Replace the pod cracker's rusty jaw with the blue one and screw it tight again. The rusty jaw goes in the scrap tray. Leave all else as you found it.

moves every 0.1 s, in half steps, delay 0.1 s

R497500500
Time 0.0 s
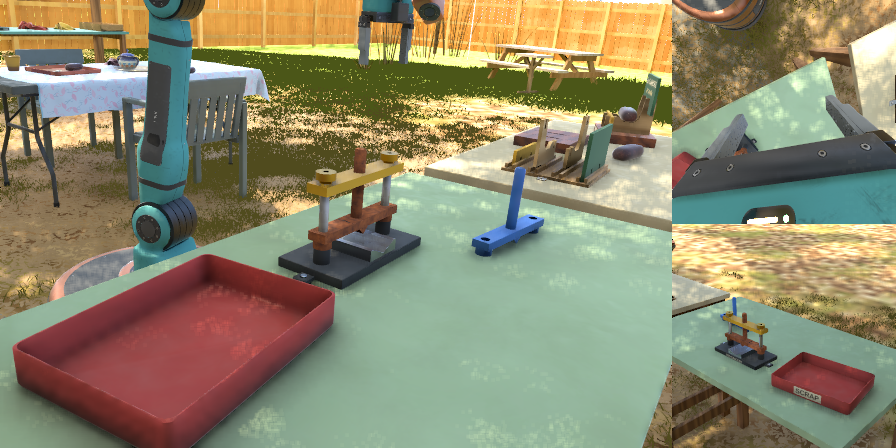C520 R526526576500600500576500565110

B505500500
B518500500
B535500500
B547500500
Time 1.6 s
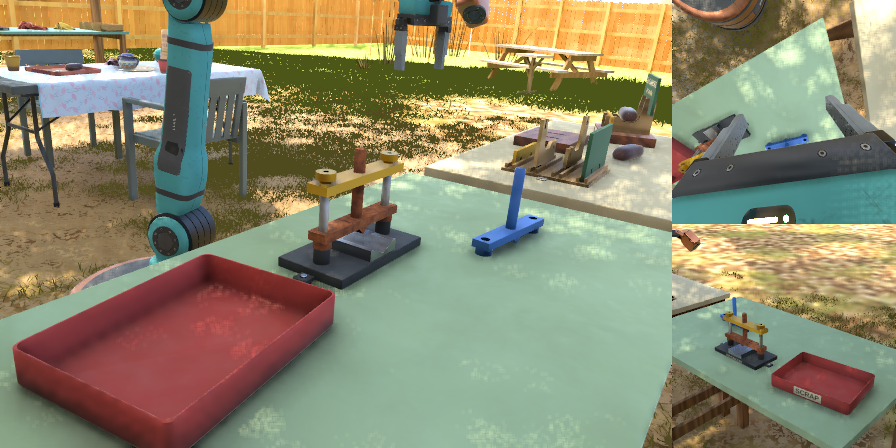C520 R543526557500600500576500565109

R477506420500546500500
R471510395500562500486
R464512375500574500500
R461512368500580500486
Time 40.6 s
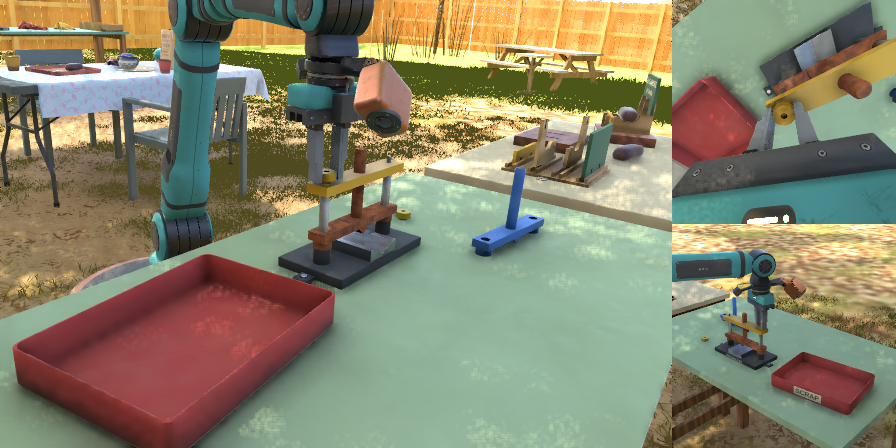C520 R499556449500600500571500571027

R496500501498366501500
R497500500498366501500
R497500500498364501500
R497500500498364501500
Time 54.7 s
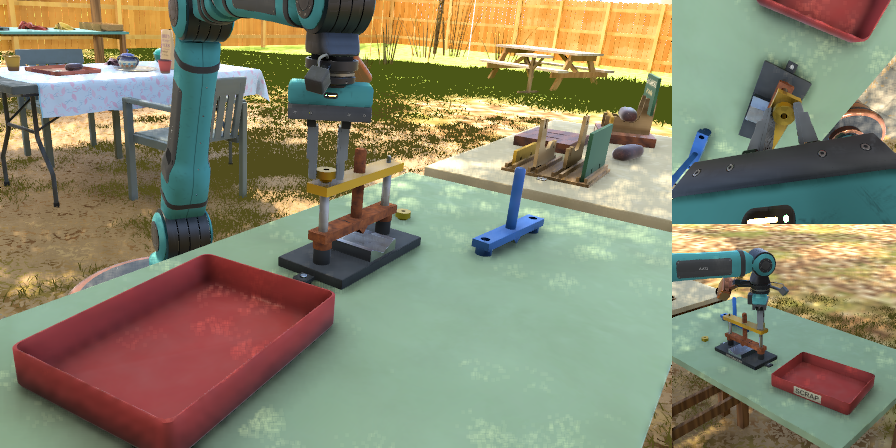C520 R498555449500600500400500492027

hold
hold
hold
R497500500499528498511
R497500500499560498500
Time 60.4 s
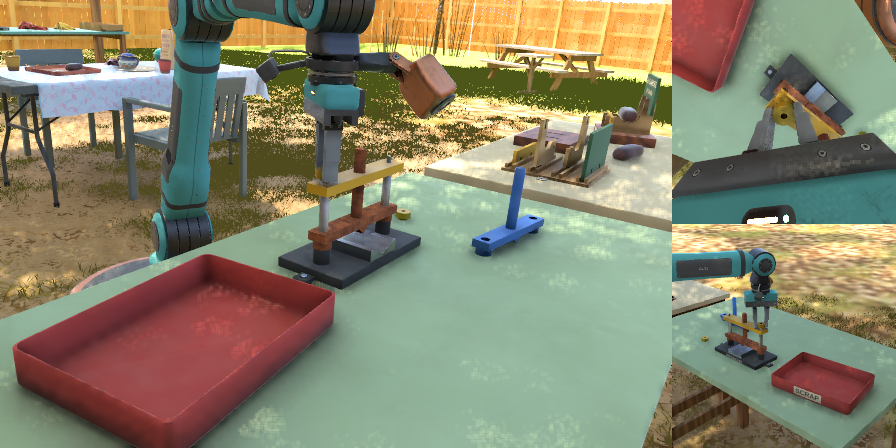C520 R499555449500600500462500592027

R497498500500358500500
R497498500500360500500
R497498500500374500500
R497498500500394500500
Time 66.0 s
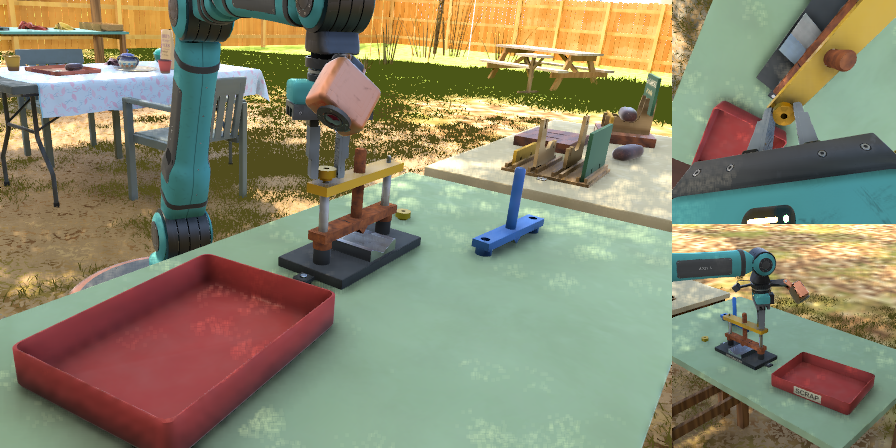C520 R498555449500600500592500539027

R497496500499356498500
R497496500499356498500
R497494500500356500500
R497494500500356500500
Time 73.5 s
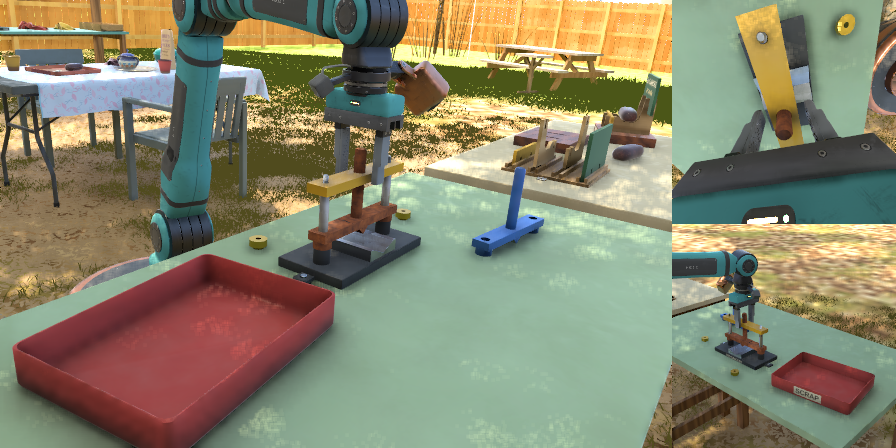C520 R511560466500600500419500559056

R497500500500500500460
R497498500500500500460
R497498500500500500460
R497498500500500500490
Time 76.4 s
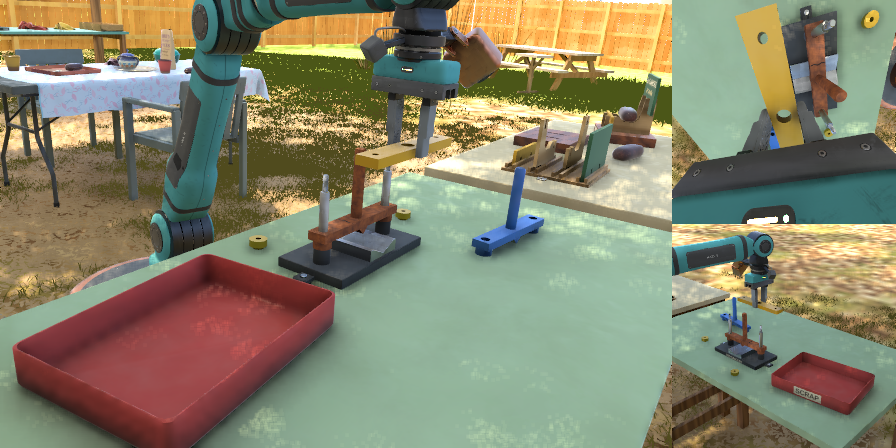C520 R529548454499600500419499559036

R534626473
R523630481
R515626489
R508618494
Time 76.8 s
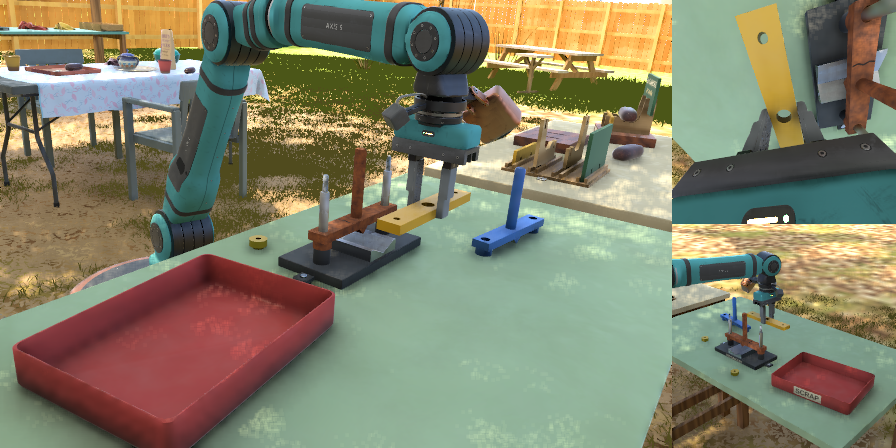C520 R536569448500600500420500560036

R503596498
R499570498
R497548500
R497534500
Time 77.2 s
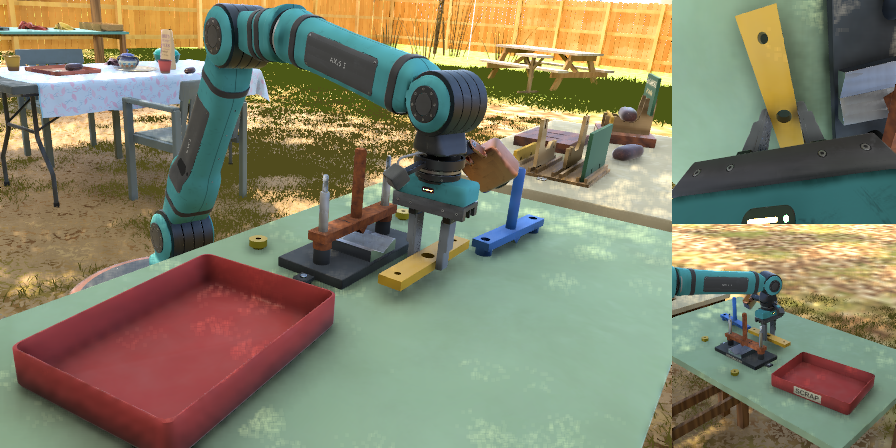C520 R537586447500600500420500560036

R497520500
hold
hold
hold
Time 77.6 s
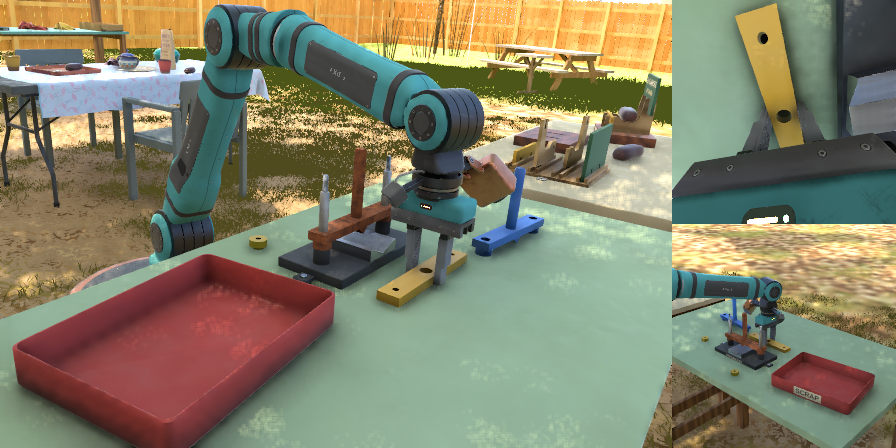C520 R537591447500600500420500560036

R498500501500500500520
hold
R498500501
hold
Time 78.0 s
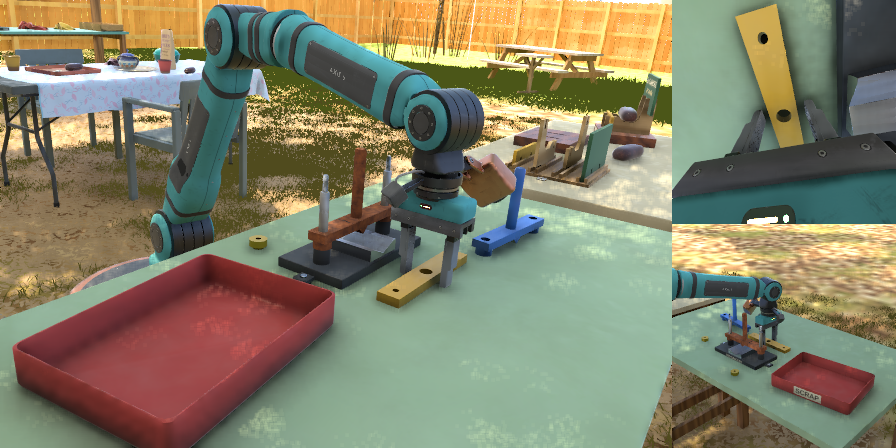C520 R537591447500600500420500560056

R497494500
R497478500500502500500
R496454501500508500496
R492420503500534500500
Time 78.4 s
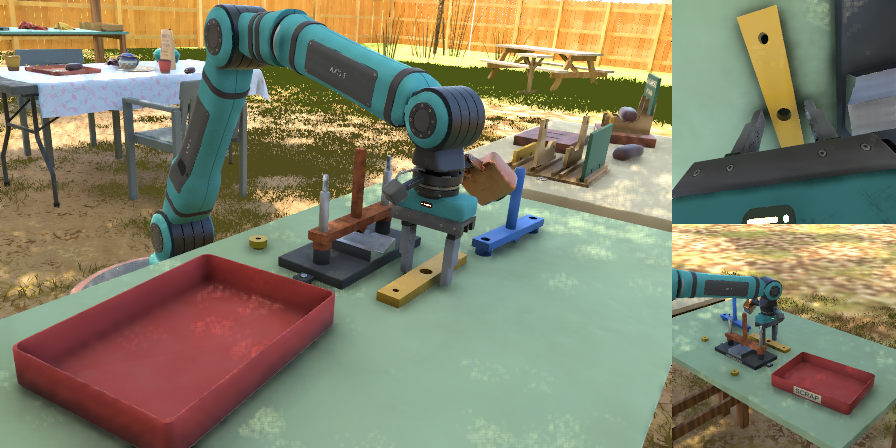C520 R537590447500600500420500560053

R487392509500562500495
R477374516499586498500
R466370525499598498496
R453372534500602497500
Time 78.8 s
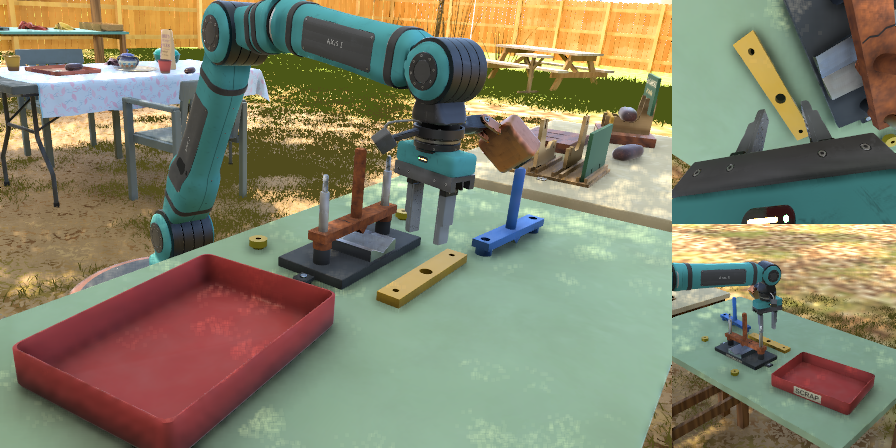C520 R535572449500600499446500584043

R442376542502604499497
R430386550500604500500
R421396555500602500500
R416416561500596500500
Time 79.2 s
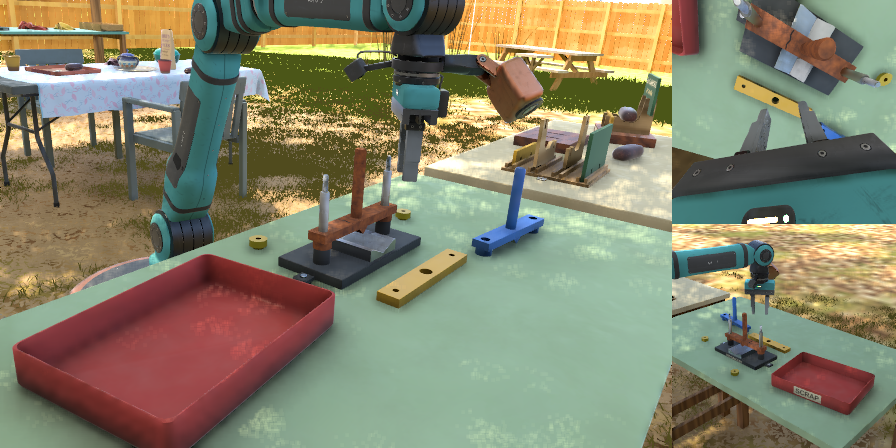C520 R526552456500600500503500600040

R417438560500588500500
R432472549500572500500
R450506536500554500500
R470544520500534500500
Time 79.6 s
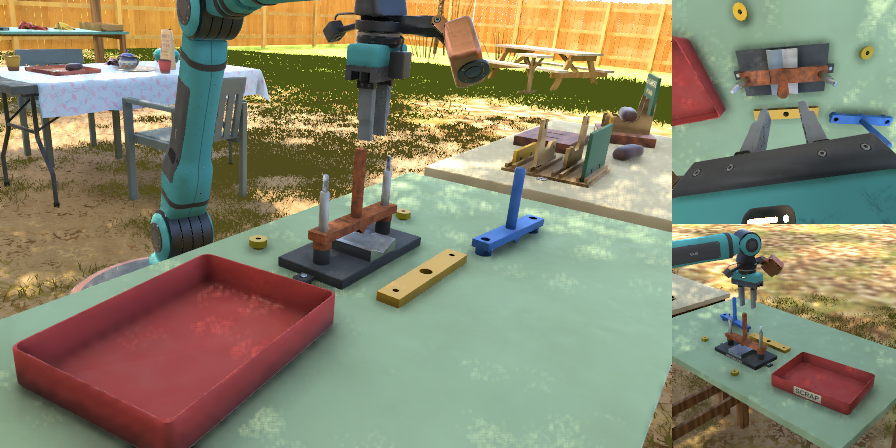C520 R514543465500600500550500587040

R484574509500518500500
R492588503
R496590501
R496576501
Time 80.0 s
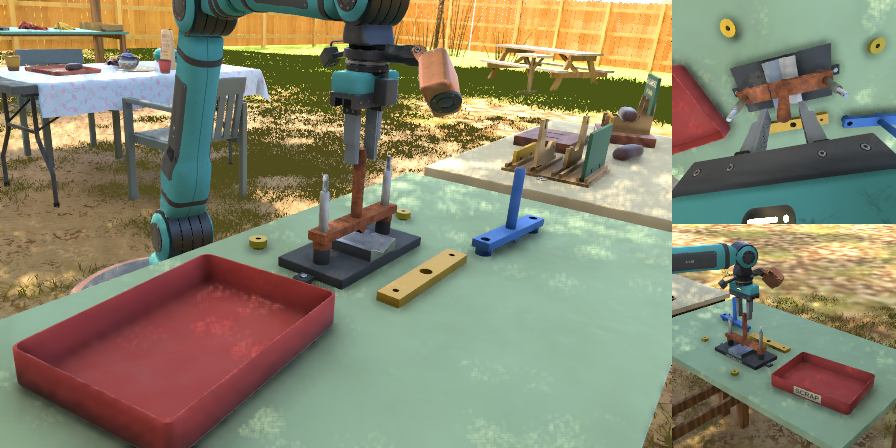C520 R511555466500600500559500581040

R497558500
R497534500
R497516500500500500460
hold
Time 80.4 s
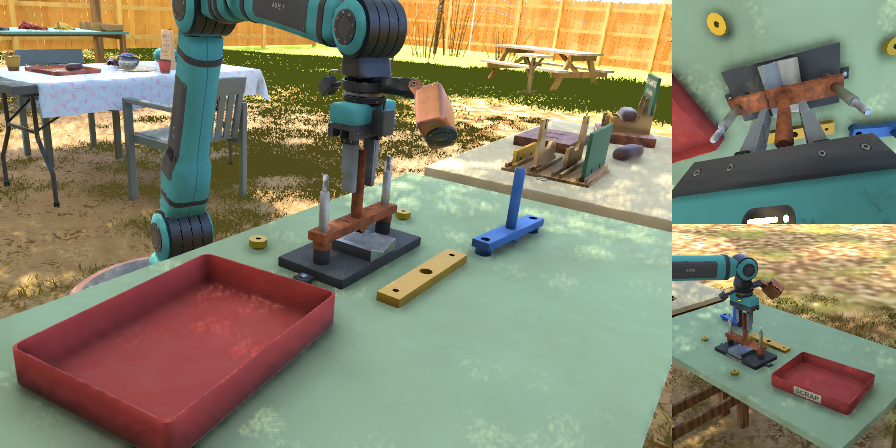C520 R511564466500600500559500581040

hold
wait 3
R498480501
R497456500
R497424502
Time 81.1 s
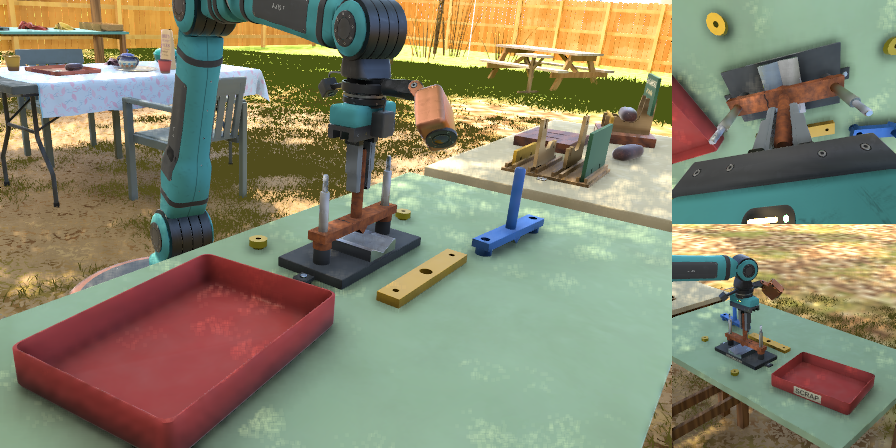C520 R511564466500600500559500581018

R496400501
R496386501
R497384500
R497392500
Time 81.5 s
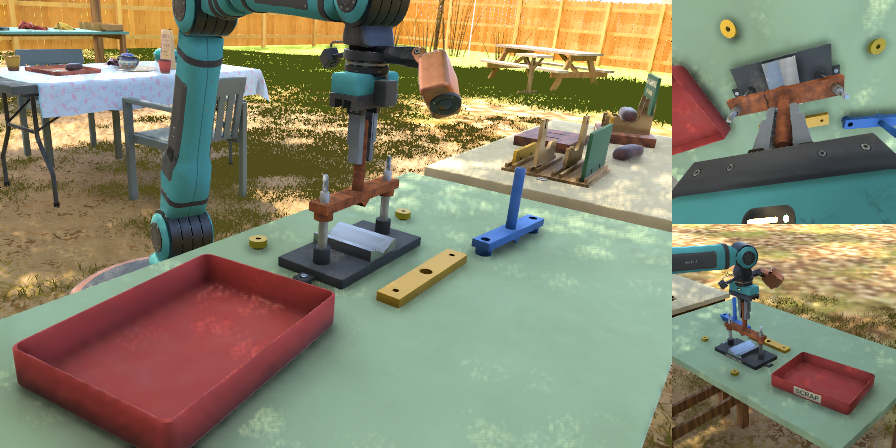C520 R511551467500600500559500581018

R496402498
R488418487
R477434468
R458450439500498500500
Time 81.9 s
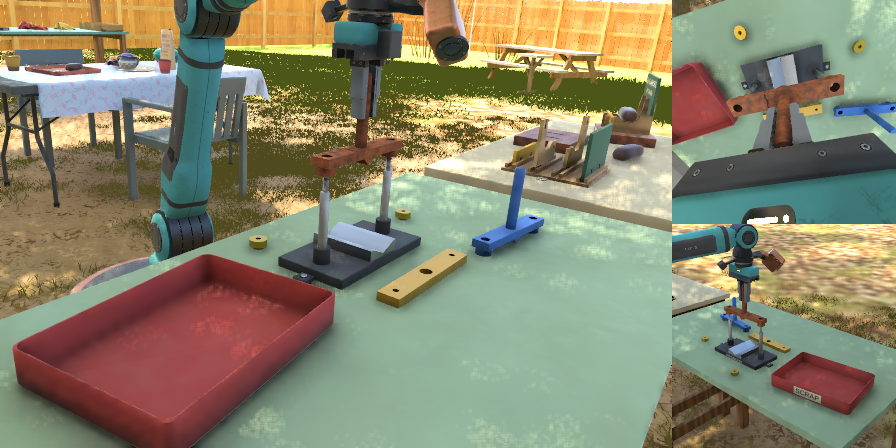C520 R511535466500600500559500581018

R441462412500496500500
R430472393500494500500
R424480385
R423490383500496500500
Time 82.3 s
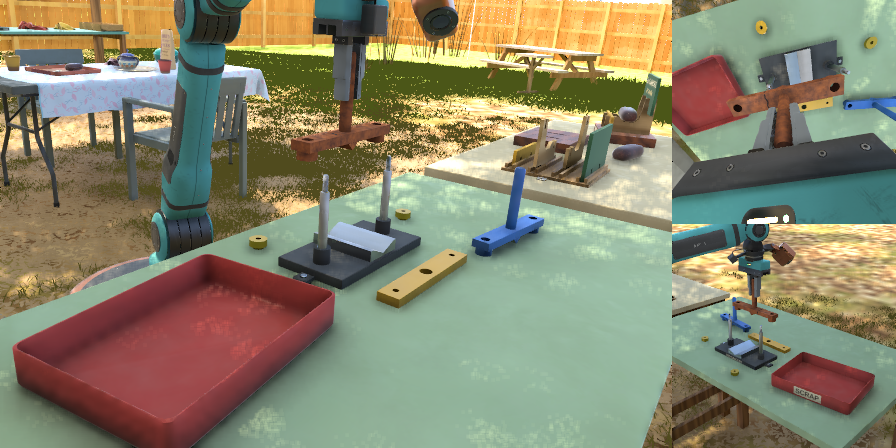C520 R503528454500600500558500582018

R420498383500496500500
R420506383500494500500
R420510383
R422518382499494498500
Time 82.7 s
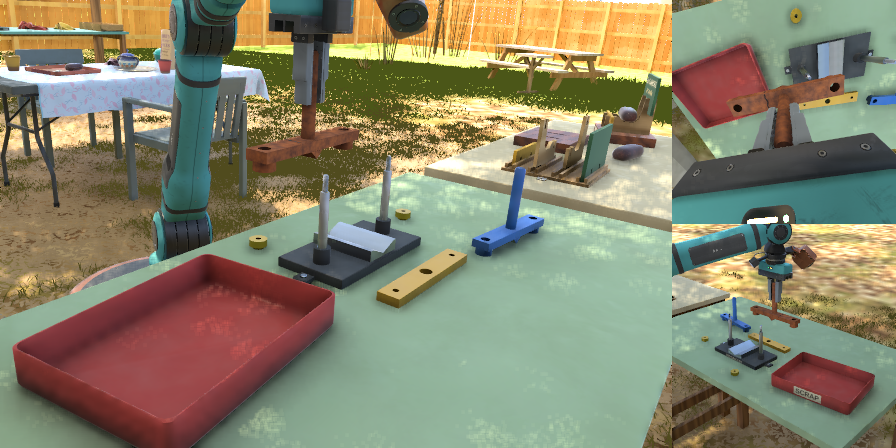C520 R490528434500600500555500583018

R423522383
R422530386500494500500
R425538389
R429552391500494500500
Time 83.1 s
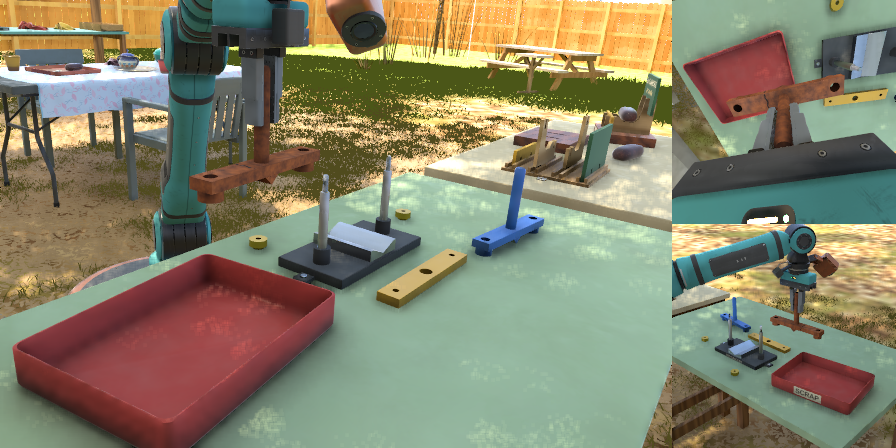C520 R478532414501600500553500585018

R433562398
R442576413500496500500
R453586432500496500500
R468580456
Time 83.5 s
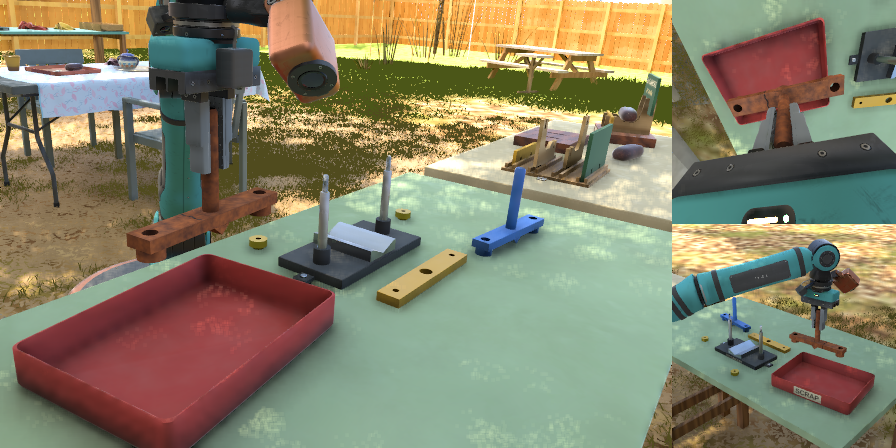C520 R467542397500600500550500586018

R482562479
R493534493500498500500
R496514501
hold
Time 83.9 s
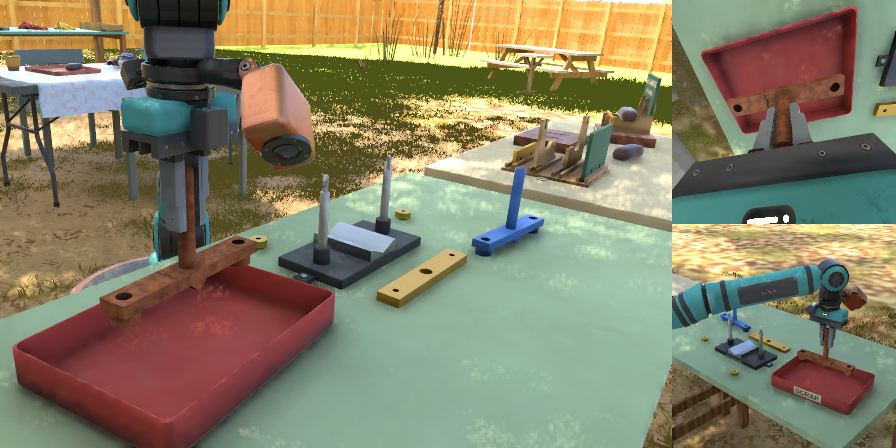C520 R463555391500600500549500587018

hold
hold
R498494501
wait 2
R498494501
hold
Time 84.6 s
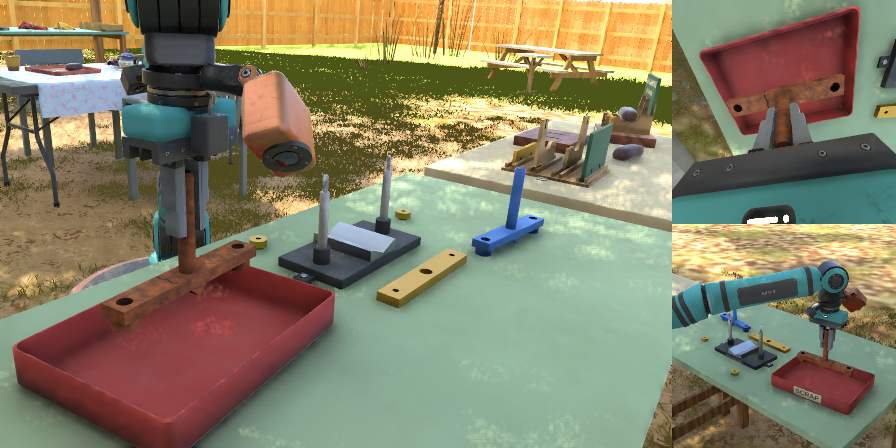C520 R464555391500600500549500587018

hold
R498514501
R498534501
R498558501
R496568501
R496564501
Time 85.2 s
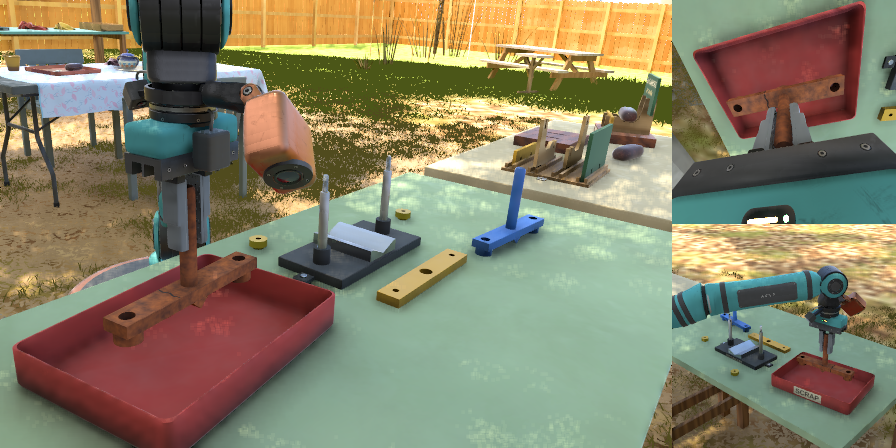C520 R464560391500600500549500587018

R496552501
R498538501
R498526501
R498514501
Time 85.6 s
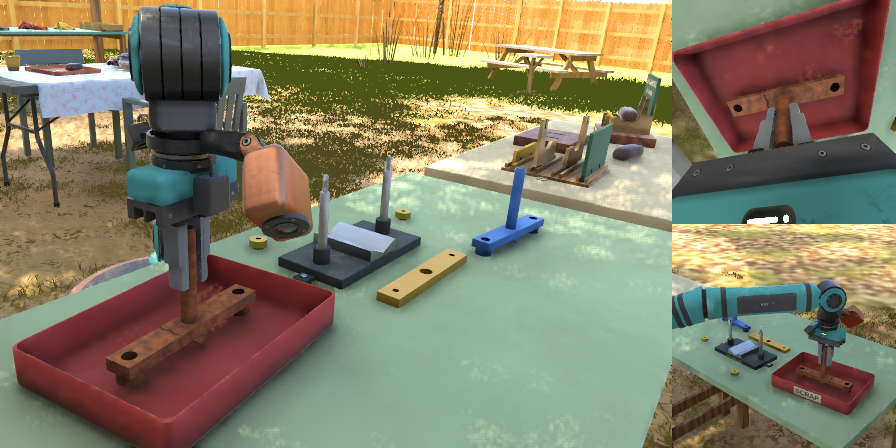C520 R464571391500600500549500587018

hold
hold
hold
R497504500500500500522
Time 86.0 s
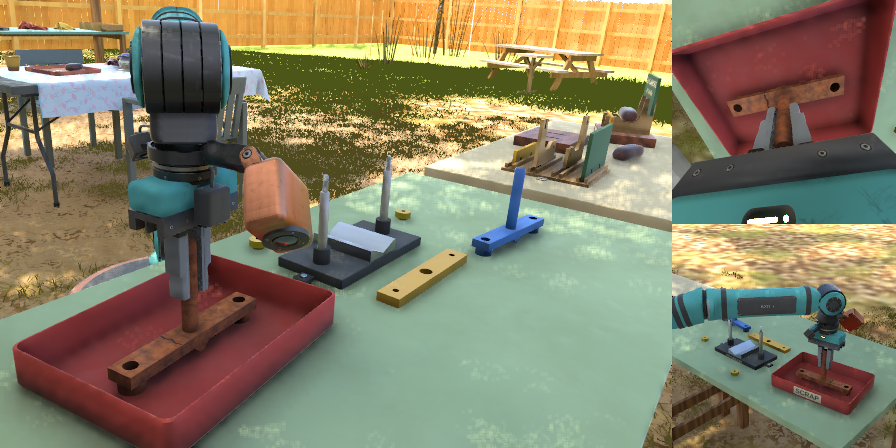C520 R464573392500600500549500587018

hold
hold
hold
R497498500
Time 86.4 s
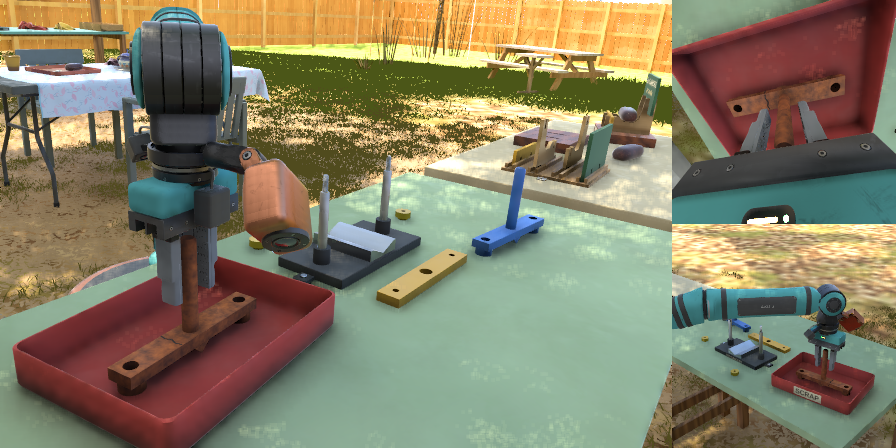C520 R464573391500600500549500587040

R497480500
R497458500
R498428501
R497410502
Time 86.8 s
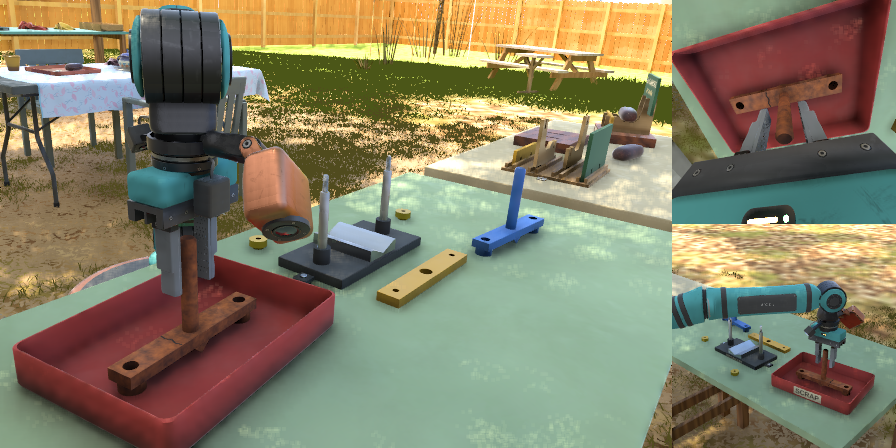C520 R464569391500600500549500587040

R500412503
R502426506
R521444519500502500500
R541452537500504500500
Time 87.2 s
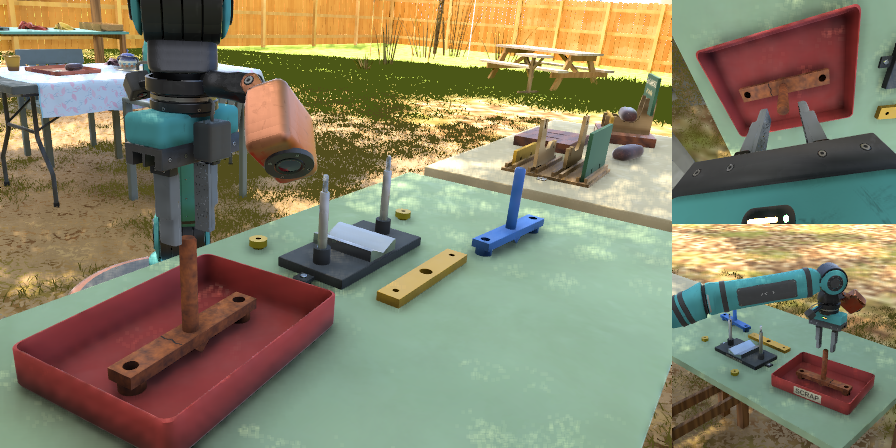C520 R464556392500600500549500587040

R568460560500506500500
R584466575500506500500
R595474584500506500500
R601478588500506500500
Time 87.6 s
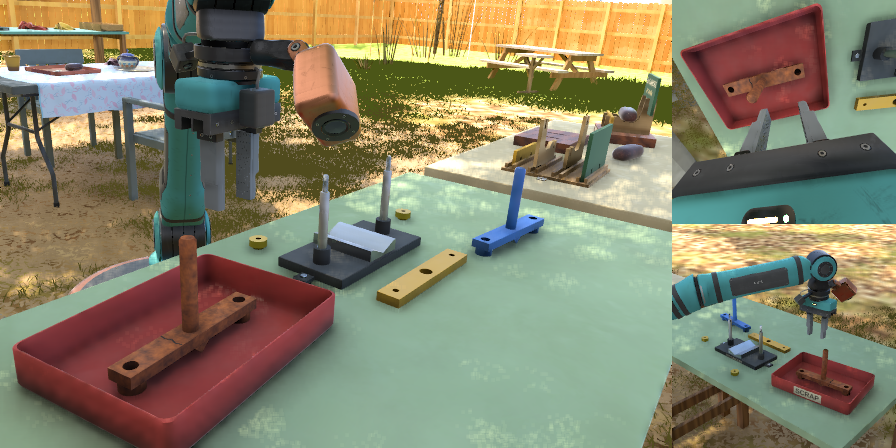C520 R476549402500600500551500586040

R602482589500506500500
R602484589500506497500
R602486589500506497500
R603488591500506497500
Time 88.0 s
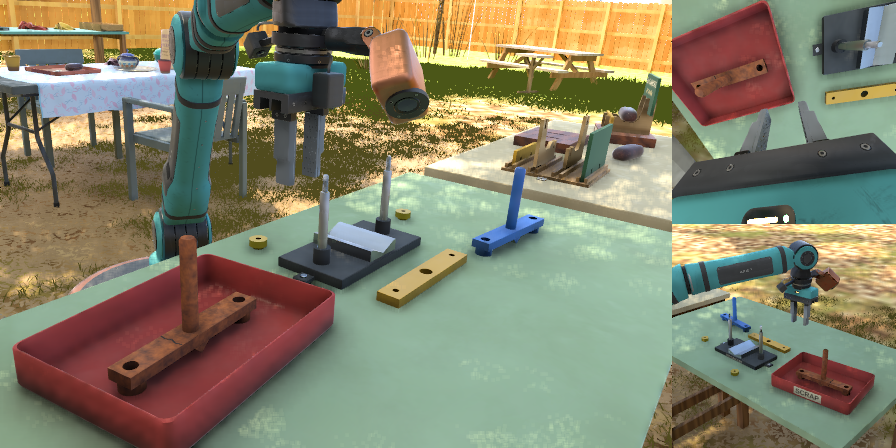C520 R493546416500600500554501584040

R605492590500506500500
R603492591500508500500
R603494591
R602494589502508499500
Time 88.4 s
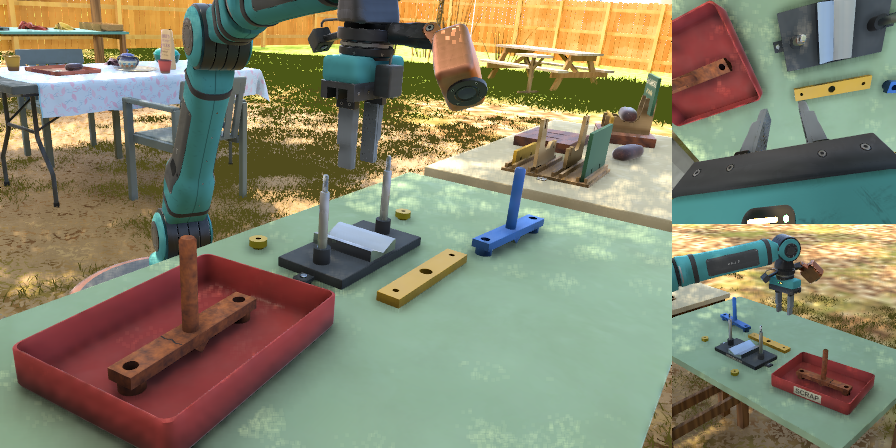C520 R510545431499600499558501582040

R602494589
R602496589502506499500
R605498590499506498500
R605498590499508498500
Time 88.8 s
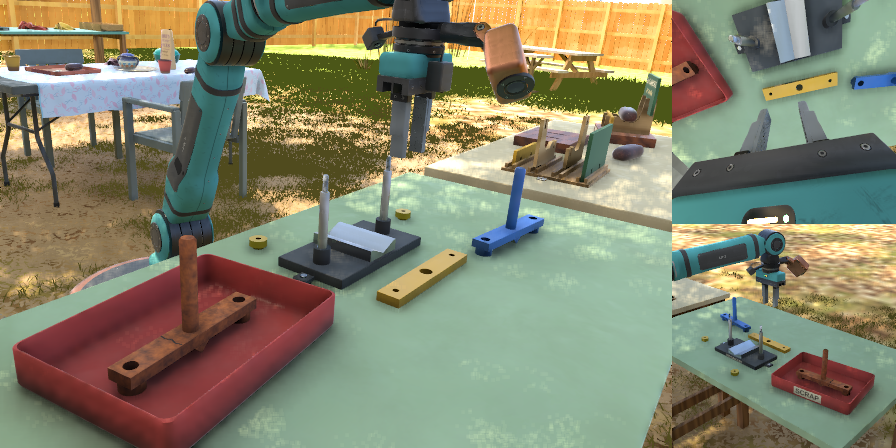C520 R528544446500600500561500580040

R605498590
R603500591502506499500
R603502591502506499500
R603504591502508499500
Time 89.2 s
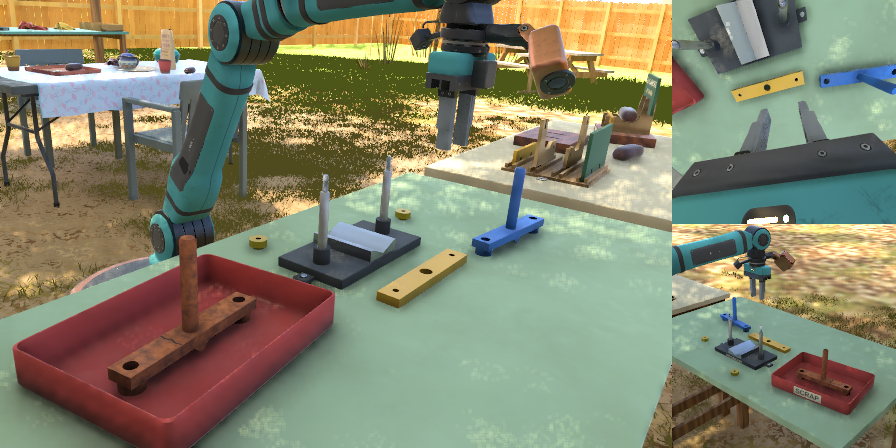C520 R546544461500600499564501577040

R602506589
R602508589500506500500
R602512589500506500500
R602516589500508500500
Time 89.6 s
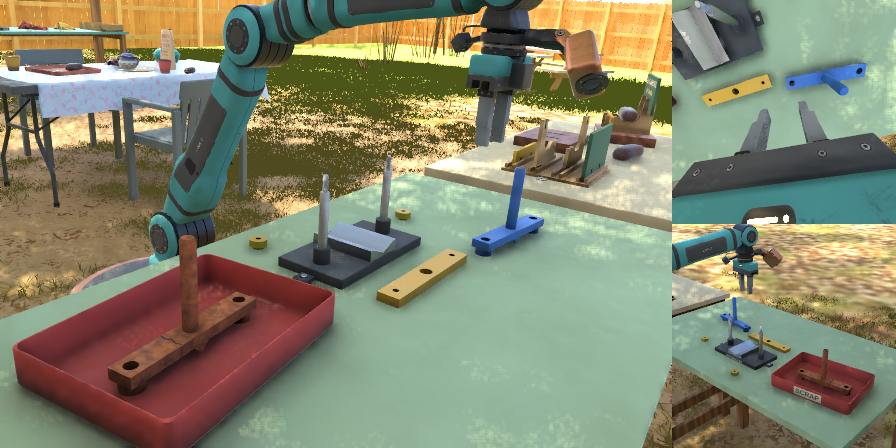C520 R563545476499600499566501575040

R593522581
R578528567500506497500
R553532546
R527530527
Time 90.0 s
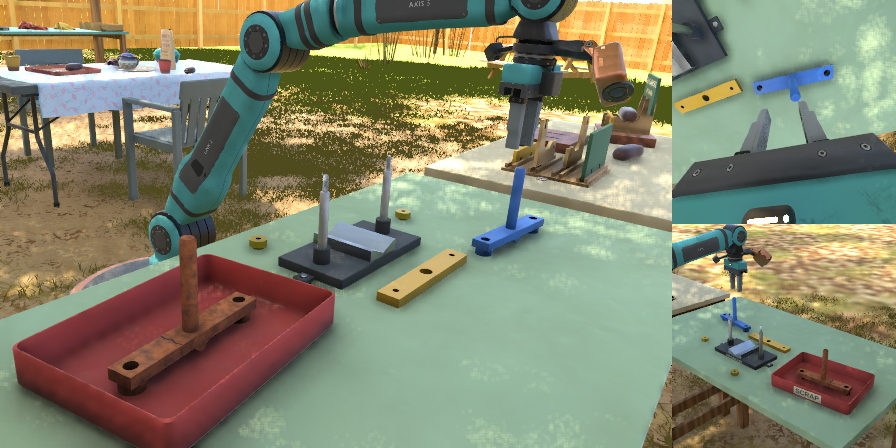C520 R579549489500600499569501572040

R509520513
R501510504
hold
hold
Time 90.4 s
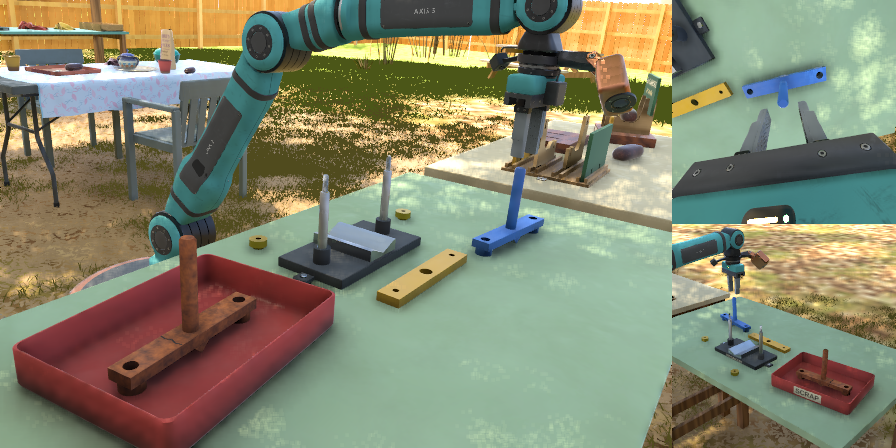C520 R581553491500600499570500572040

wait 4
R496498498
hold
hold
hold
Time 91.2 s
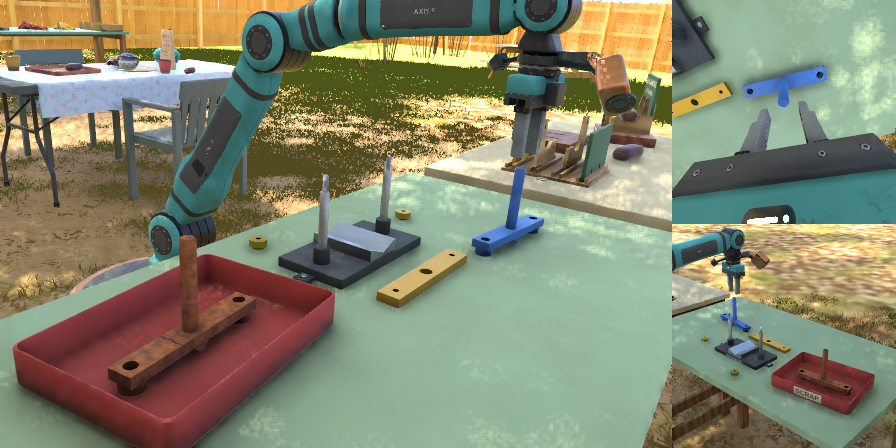C520 R581553491500600499570500572040

hold
R497516502
R495536504
R495562504
R496578501
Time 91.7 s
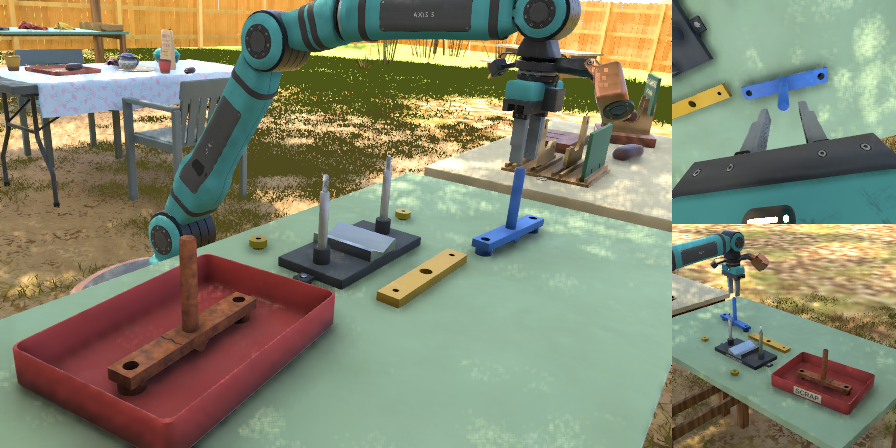C520 R581556491500600499570500572040

R497584500
R497576500
R496560501
R496546501500500500500
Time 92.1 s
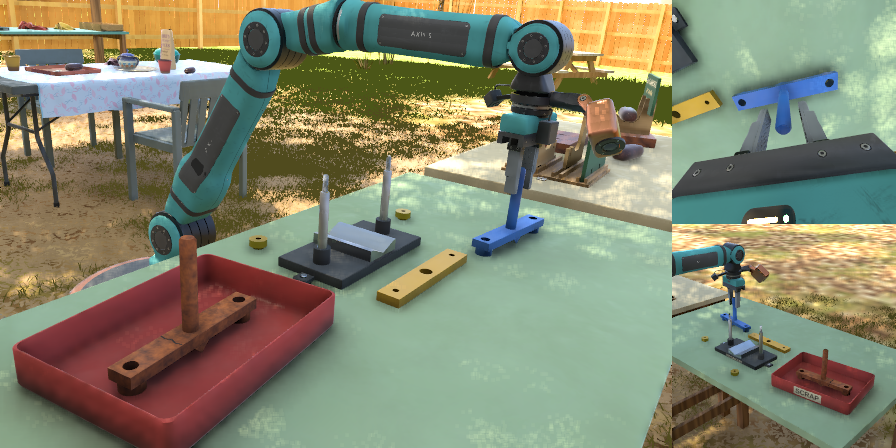C520 R581569491500600500570500572040

R496528501
hold
hold
hold
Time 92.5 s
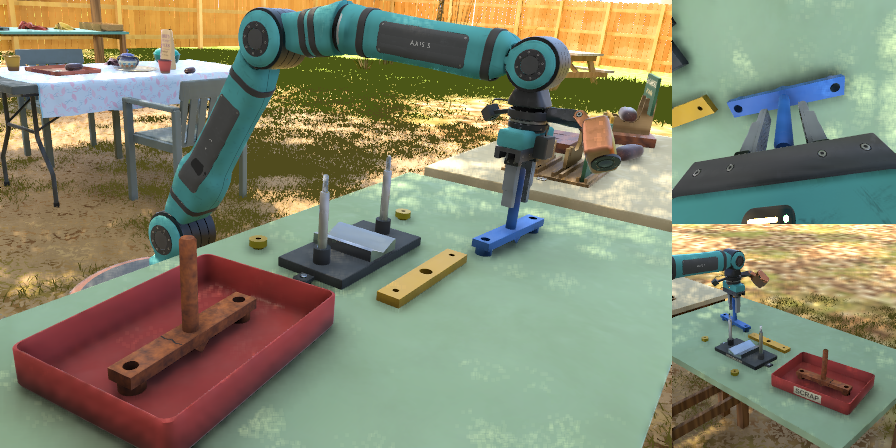C520 R581574491500600500570500572040

R497498500500500500460
hold
hold
hold
hold
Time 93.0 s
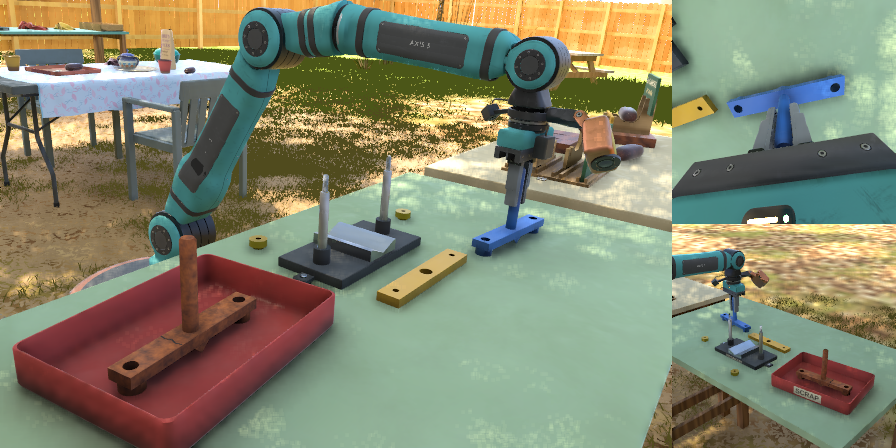C520 R581574491500600500570500572018

hold
R497480500
R492458499500498500500
R473428493
R449404485500496500500
R427390474499496498500
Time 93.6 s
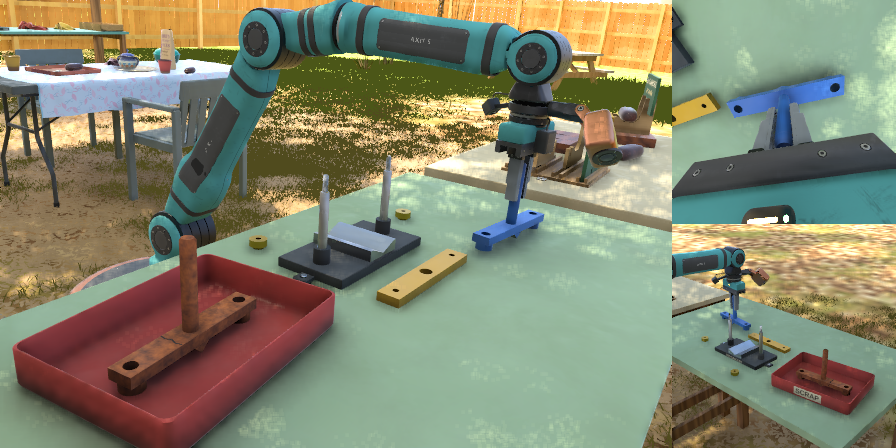C520 R580570491499600500569500572018

R412392470499494498500
R399400467499494498500
R394410466500494500500
R390416464500494500500
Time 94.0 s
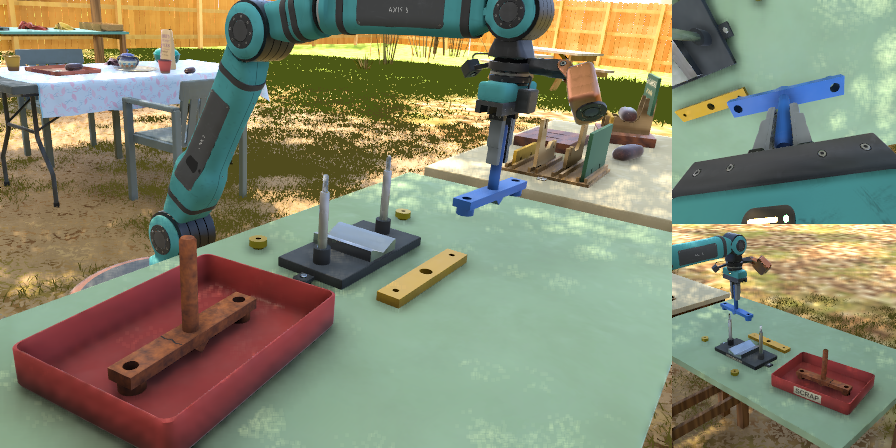C520 R567554486500600500567500574018

R389422462
R385424460500496500500
R383428461500494500500
R382432460
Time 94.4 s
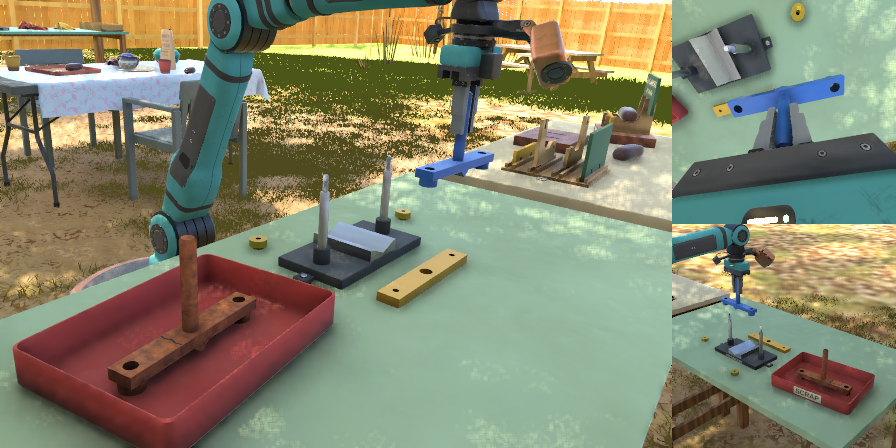C520 R549541480500600500565500576018

R379438459500494500500
R378444458499494498500
R378452458
R387464463500496500500
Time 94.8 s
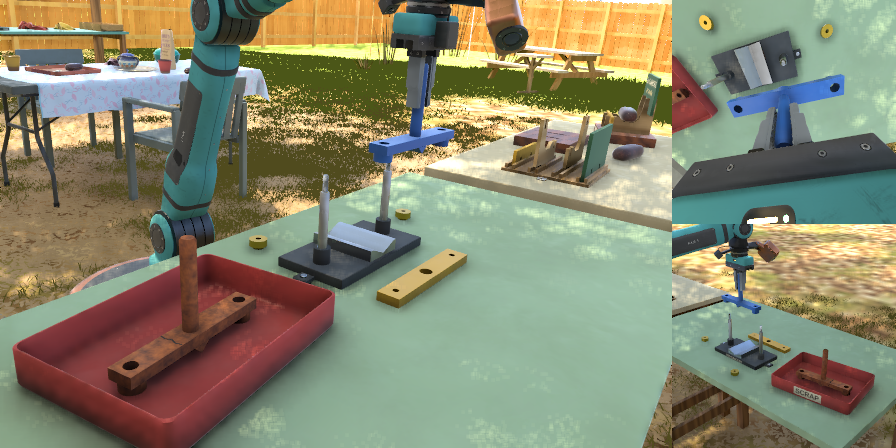C520 R529531473500600500562500579018

R403480469500496500500
R434500477
R461512487
R481514494
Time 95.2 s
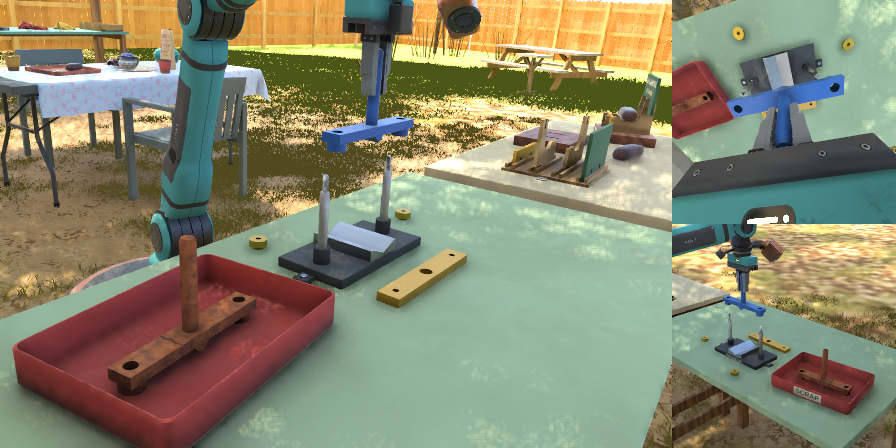C520 R513528468500600500560500580018

hold
hold
hold
hold
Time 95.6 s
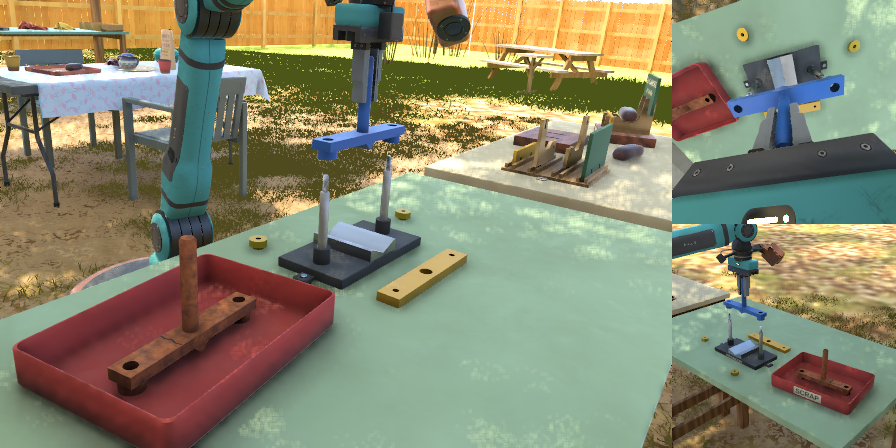C520 R511530467500600500560500580018

R496510501
R496526501
R496542501
R497546500
R497542500
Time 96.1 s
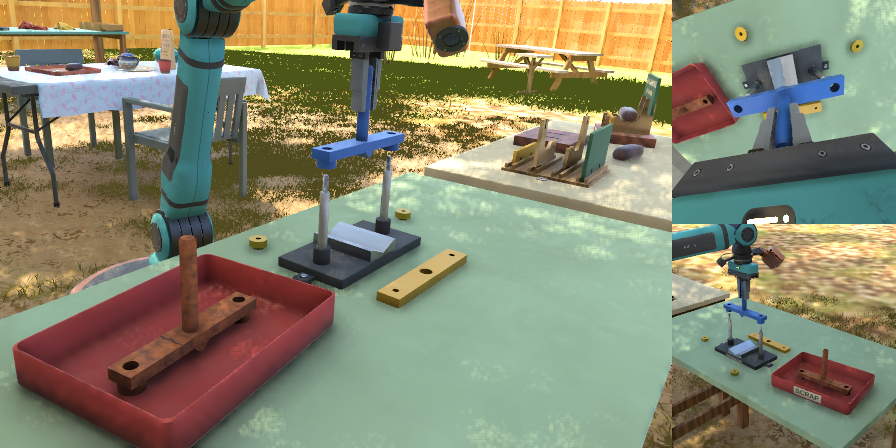C520 R511535467500600500560500580018

R496534501
R496524501
R497516502
R498512501
